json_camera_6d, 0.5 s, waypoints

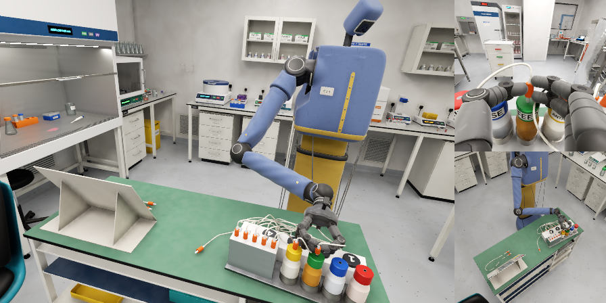R 277 299 745, -36 52 -77, -93 -18 32, 5, tips 0 -16 159, 15 10 161, -15 13 161. Base. Camera 718, 6 -92 -38
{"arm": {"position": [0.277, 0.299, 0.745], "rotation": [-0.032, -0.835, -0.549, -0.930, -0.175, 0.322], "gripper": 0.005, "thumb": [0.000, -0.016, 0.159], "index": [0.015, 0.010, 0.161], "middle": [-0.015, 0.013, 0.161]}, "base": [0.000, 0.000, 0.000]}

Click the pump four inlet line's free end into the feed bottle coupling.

{"arm": {"position": [0.280, 0.287, 0.744], "rotation": [-0.031, -0.834, -0.551, -0.931, -0.177, 0.320], "gripper": 0.000, "thumb": [0.000, 0.001, 0.148], "index": [0.015, -0.004, 0.153], "middle": [-0.015, -0.002, 0.153]}, "base": [0.000, 0.000, -0.001]}
